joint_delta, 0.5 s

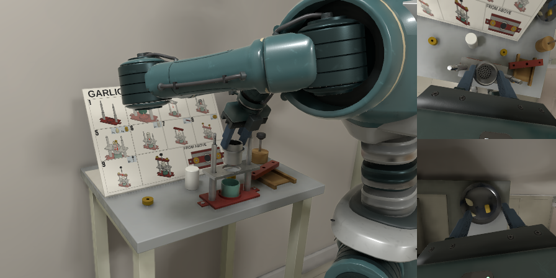R joints 64 51 -81 78 -117 60 38, 575 -348 55, 32 -4 -94, -10 -99 1, 68. L joints 77 18 -95 124 -131 89 88, 360 -18 160, 42 -14 -90, -33 -94 0, 47. Torso joints 497. Base. Camera -137 752 473, 57 -76 -32, -79 -61 3

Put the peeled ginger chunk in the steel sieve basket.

R514503478503508492507500 L497503495500493492495490
